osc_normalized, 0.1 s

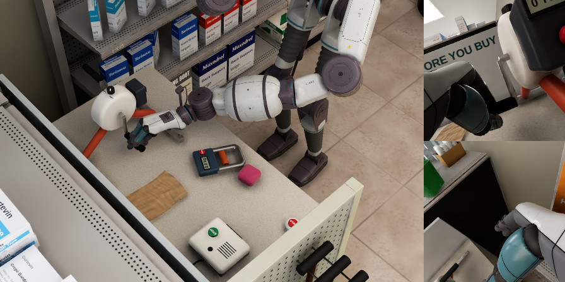R 666 -384 1223, 45 60 -67, 51 -78 -36, 119, tips 21 -14 152, 30 130 154, 6 130 155. L 860 6 831, 61 -25 -75, -78 0 -63, 0, tips 21 -44 154, 24 -74 155, 8 -54 93. Camera 1572 1135 2453, -43 -47 -77, -73 68 0

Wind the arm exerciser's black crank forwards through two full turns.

[0.000, 0.000, 0.000, 0.000, 0.000, 0.000, -1.00, 0.000, 0.000, 0.000, 0.000, 0.000, 0.000, 0.000, 0.000, 0.000, -0.050, -0.002, -0.012, 0.006, 0.019, 0.000, 1.00, 0.006, -0.056, -0.025, 0.011, 0.057, -0.024, 0.000, 0.006, -0.012]
